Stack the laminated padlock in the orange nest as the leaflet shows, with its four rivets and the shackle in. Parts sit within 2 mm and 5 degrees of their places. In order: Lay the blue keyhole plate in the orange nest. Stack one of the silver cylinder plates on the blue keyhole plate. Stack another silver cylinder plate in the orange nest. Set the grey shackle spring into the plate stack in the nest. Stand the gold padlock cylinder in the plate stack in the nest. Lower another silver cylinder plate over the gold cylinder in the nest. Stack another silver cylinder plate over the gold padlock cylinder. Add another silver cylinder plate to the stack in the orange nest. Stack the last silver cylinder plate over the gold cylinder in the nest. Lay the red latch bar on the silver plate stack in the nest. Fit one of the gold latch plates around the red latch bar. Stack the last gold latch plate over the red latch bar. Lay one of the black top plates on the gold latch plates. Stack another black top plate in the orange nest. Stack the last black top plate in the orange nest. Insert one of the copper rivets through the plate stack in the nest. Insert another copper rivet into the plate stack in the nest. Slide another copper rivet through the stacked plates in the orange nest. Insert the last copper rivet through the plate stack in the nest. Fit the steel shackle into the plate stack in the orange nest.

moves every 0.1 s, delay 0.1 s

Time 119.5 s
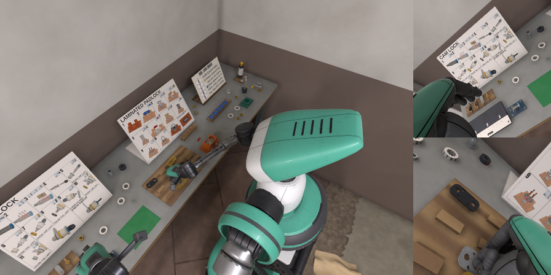C550 R455776401500600500418500558000t521544580i518545624m506544574r490540566l477539560e545722436 L430686287501600499581499442096t515512623i521394624m504394625r487393622l472396602e487706247

R493500490i499504501
R494501492i499504501
R495501494i499504501
R497500496
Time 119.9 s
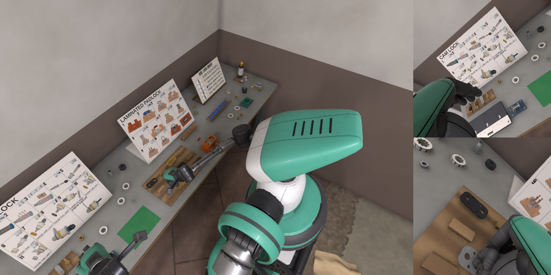C550 R452776397500600500418500558000t521544580i517546624m506544574r490540566l477539560e542721433 L430686287501600500581499442096t515512623i521394624m504394625r487393622l472396602e487706247

R499497498500502500500
R499493499500503500500i499505502
R500489500500503500500i499503501
R501487501500504500500i500501500
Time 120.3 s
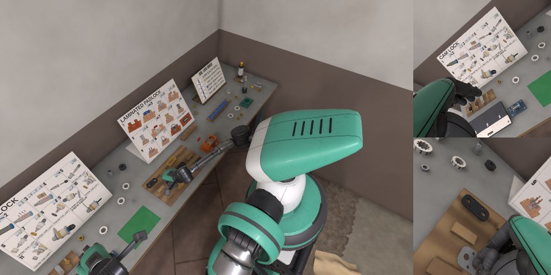C550 R451774396500600500420500560000t521544580i517549625m506544574r490540566l477539560e541721432 L430686287501600500581499442096t515512623i521394624m504394625r487393622l472396602e487706247

R501489502500504500500i500498499
R500492502
R500496501500501500500i500498500
Ri500500501
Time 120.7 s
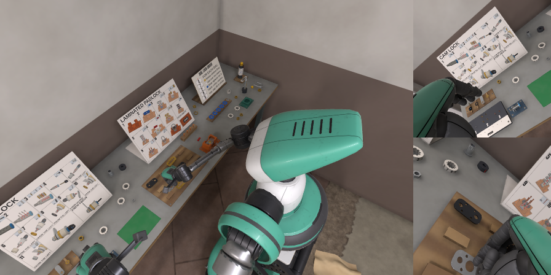C550 R452770397500600500422500563000t521544580i517548624m506544574r490540566l477539560e541720432 L430686287501600500581499442096t515512623i521394624m504394625r487393622l472396602e487706247

hold
hold
Rt500500502i500503501
Rt499498518i498517504
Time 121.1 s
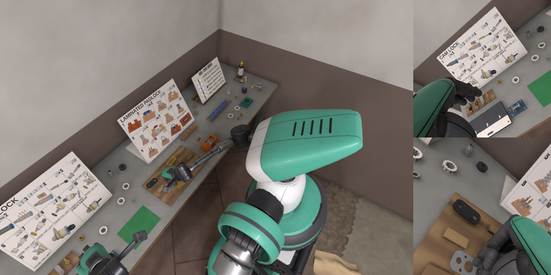C550 R452770397500600500423500563000t521544580i517547624m506544574r490540566l477539560e541720432 L430686287501600500581499442096t515512623i521394624m504394625r487393622l472396602e487706247

Rt497481538i497537504l501500500
Rt495458540i498546500
Rt495448525i499541496
Rt497461507
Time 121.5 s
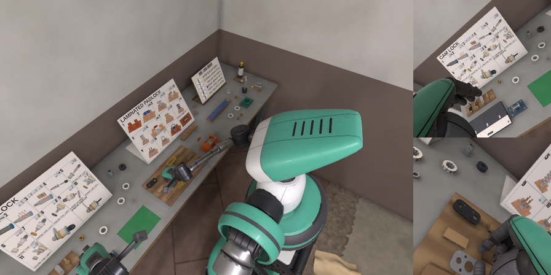C550 R452770397500600500423500563033t517518622i515587628m506544574r490540566l478539560e541720432 L430686287501600500581499442096t515512623i521394624m504394625r487393622l472396602e487706247

Rt499482499
Rt500493498
Rt500497499i501503499
hold
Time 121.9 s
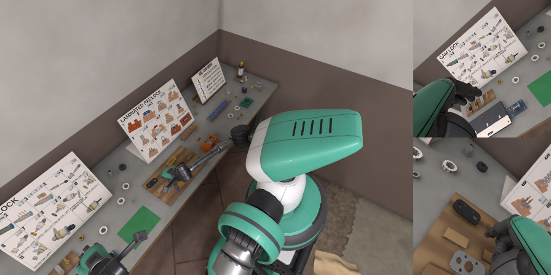C550 R452770397500600500423500563069t515489624i515603625m506544574r490540566l478538560e541720432 L430686287501600500581499442096t515512623i521394624m504394625r487393622l472396602e487706247

Rt500507501i500494501
Rt500513502i500489501
Rt500515500i500489500
Rt500512495i500494499
